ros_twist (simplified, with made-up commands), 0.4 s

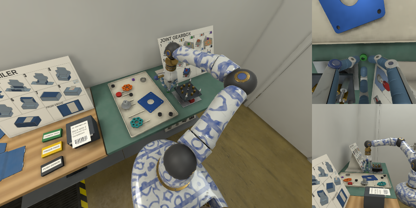R 476 -208 39, 0 1 -100, 87 -49 0, 25, tips 0 -21 147, 18 10 147, -18 10 147. Base. Camera 6 118 612, 54 -27 -80, -45 -89 0

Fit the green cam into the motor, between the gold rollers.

twist: {linear: {x: 0.000, y: 0.000, z: -0.055}, angular: {x: 0.00, y: 0.00, z: 0.00}}
gripper: {position: 0.025}
thumb: {thumb_x: 0.000, thumb_y: 0.000, thumb_z: 0.000}
index: {index_x: 0.000, index_y: 0.000, index_z: 0.000}
middle: {middle_x: 0.000, middle_y: 0.000, middle_z: 0.000}
cmd_vel: {linear: {x: 0.000, y: 0.000}, angular: {z: 0.000}}
